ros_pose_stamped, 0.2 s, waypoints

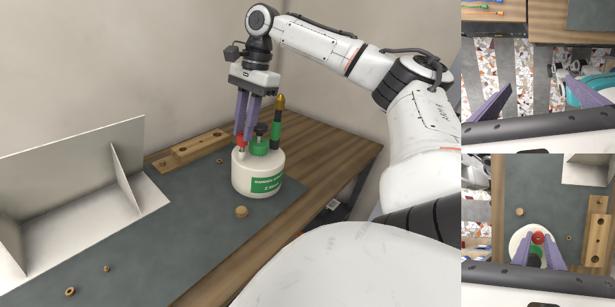R 422 -495 207, 4 17 -98, 97 -25 0, 29. L 230 340 371, 0 0 -100, 0 -100 0, 128. Base. Head -51 35. Camera 125 -69 505, 51 -64 -57, -78 -62 0
right_pose: {position: {x: 0.4220, y: -0.4946, z: 0.2070}, orientation: {x: -0.788, y: -0.609, z: -0.068, w: 0.055}}
right_gripper: {position: 0.0288}
left_pose: {position: {x: 0.2302, y: 0.3402, z: 0.3712}, orientation: {x: 1.000, y: 0.001, z: 0.001, w: 0.000}}
left_gripper: {position: 0.1280}
base: {forward: 0.0000, left: 0.0000, turn_left: 0.000}
head: {pan: -0.899, tilt: 0.611}

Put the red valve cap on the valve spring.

right_pose: {position: {x: 0.4220, y: -0.4946, z: 0.1940}, orientation: {x: -0.788, y: -0.609, z: -0.069, w: 0.055}}
right_gripper: {position: 0.0192}
left_pose: {position: {x: 0.2300, y: 0.3399, z: 0.3714}, orientation: {x: 1.000, y: 0.001, z: 0.001, w: 0.000}}
